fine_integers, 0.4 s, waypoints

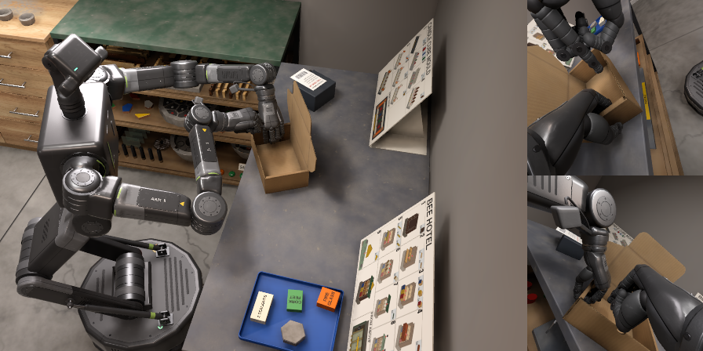R 524 54 118, 47 9 -88, 86 17 48, 0, tips 21 43 81, 18 43 123, 6 44 75, -10 40 66, -22 39 60. L 568 110 24, 2 5 -100, -5 100 5, 4, tips 16 -41 122, 21 -59 125, 3 -60 124, -12 -61 121, -27 -65 109. Base. Camera 369 -1134 1250, 10 66 -75, 99 -17 -2
52354,5446,11781,17587,21479,5435,0,2110,4330,8051,1850,4274,12275,599,4362,7467,-969,4038,6647,-2238,3898,5972,56763,11029,2372,-717,31199,804,388,1624,-4058,12231,2085,-5937,12510,269,-5955,12361,-1230,-6078,12094,-2674,-6528,10886,0,0,0

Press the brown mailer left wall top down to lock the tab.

54965,-4100,12250,18731,20619,4953,0,2182,4431,8136,1702,4833,12510,601,4362,7458,-949,3981,6698,-2225,3886,6033,56719,10984,2162,-733,31208,841,0,1792,-6185,11301,2025,-4550,11989,408,-4795,11708,-1224,-5997,12075,-2749,-6569,10885,6,-3,3
